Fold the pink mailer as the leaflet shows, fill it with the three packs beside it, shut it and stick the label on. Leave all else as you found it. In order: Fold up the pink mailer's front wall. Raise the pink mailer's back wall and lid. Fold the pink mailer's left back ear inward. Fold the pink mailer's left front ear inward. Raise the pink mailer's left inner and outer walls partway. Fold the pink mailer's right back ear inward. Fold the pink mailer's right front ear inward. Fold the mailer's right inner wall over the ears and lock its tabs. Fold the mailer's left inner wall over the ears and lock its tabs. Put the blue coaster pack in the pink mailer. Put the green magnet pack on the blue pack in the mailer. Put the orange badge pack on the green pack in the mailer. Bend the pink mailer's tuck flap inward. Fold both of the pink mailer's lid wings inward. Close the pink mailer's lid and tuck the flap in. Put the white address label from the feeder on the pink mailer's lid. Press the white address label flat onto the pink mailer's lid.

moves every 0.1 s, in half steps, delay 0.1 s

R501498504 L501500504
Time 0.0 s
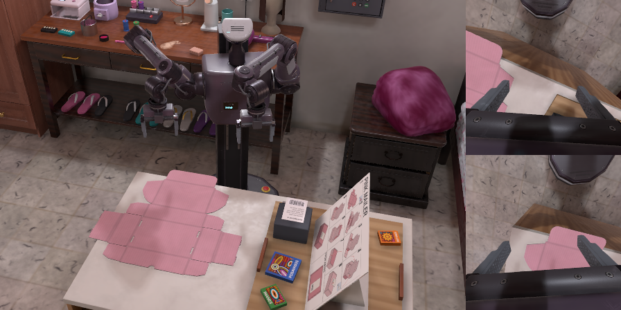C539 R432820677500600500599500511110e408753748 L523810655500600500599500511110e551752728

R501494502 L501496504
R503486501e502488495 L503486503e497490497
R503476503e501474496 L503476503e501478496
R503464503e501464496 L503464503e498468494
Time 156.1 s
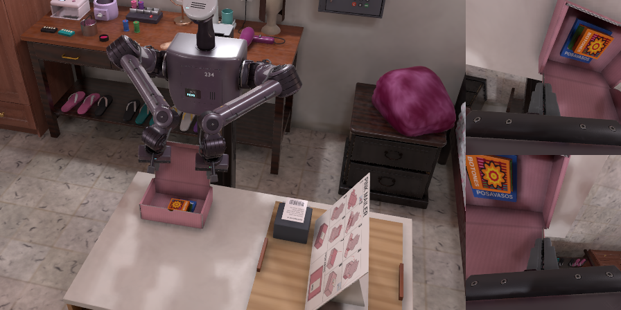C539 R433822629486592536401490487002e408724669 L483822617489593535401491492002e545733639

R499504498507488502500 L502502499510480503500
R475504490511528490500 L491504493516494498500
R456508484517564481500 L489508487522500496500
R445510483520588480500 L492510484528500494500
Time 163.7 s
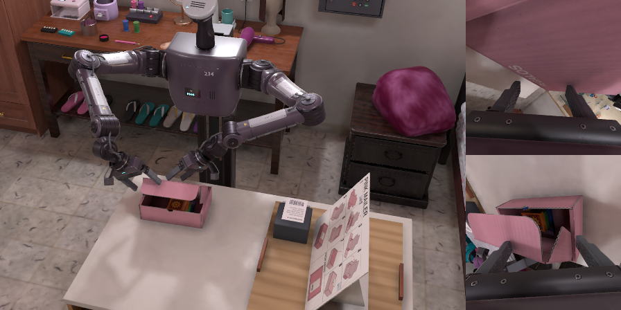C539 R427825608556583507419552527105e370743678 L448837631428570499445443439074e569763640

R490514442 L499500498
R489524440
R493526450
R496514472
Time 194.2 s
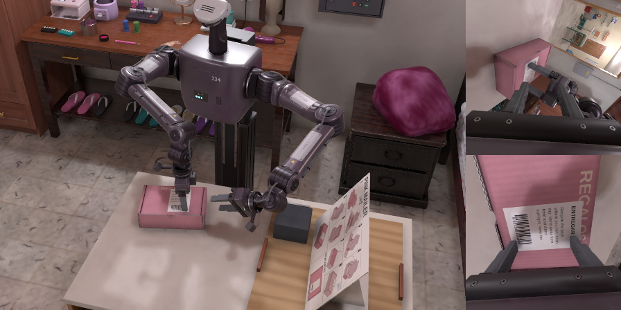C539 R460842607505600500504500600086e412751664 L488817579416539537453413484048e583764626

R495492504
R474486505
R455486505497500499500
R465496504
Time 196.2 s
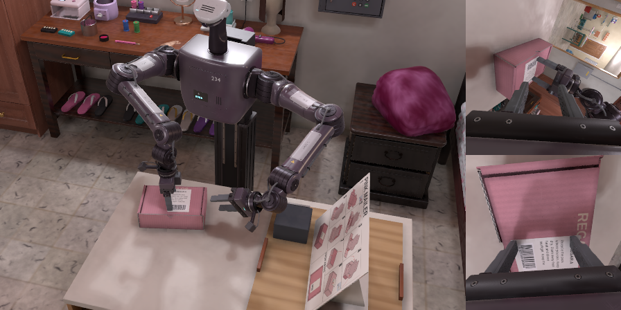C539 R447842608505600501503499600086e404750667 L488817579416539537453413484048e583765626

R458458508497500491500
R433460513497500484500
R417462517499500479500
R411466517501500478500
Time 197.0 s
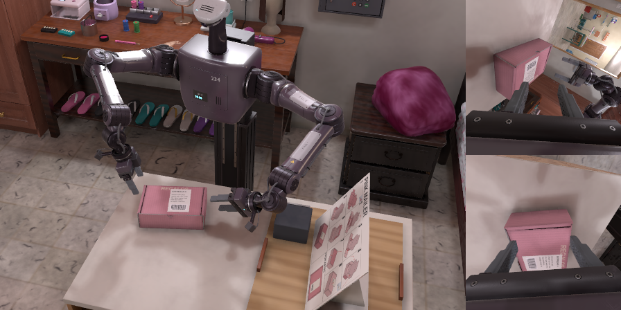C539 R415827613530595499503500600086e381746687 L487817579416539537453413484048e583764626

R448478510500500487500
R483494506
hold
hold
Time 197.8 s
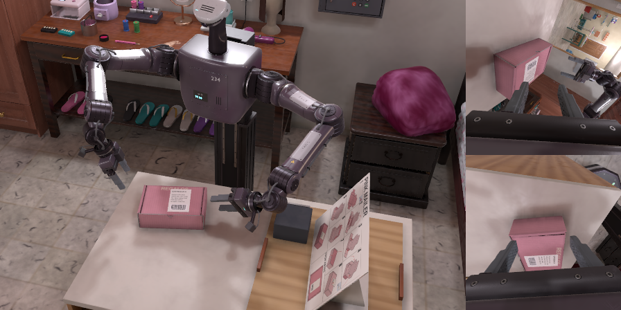C539 R406823615537593499503500600086e377746692 L487817579416539537453413484048e583764626

hold
hold
hold
hold
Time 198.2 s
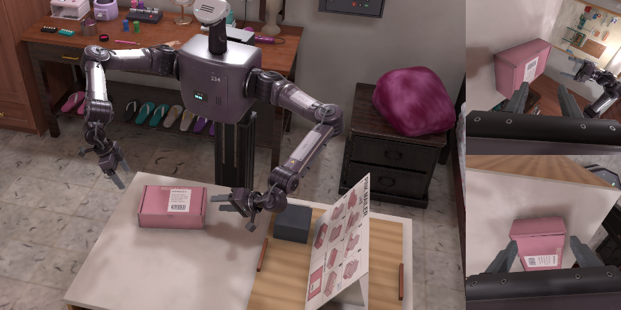C539 R406823615537593499503500600086e377746692 L488817579416539537453413484048e583764626

hold
hold
hold
hold
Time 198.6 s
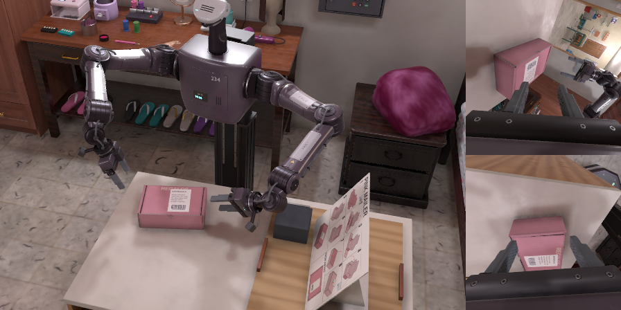C539 R406823615537593499503500600086e377746692 L487817579416539537453413484048e583764626

done
